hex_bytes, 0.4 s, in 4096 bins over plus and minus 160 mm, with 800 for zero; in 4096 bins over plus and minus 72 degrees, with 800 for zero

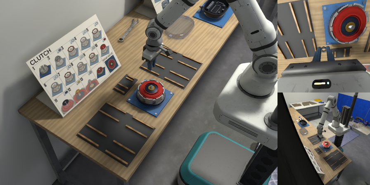R 81 1015 996, -1 100 1, -57 0 -82, 18. Base. Camera 1118, 1 77 63, 100 -2 0

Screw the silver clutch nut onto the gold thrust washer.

A23B6179B8007FF6ADFFF800800800
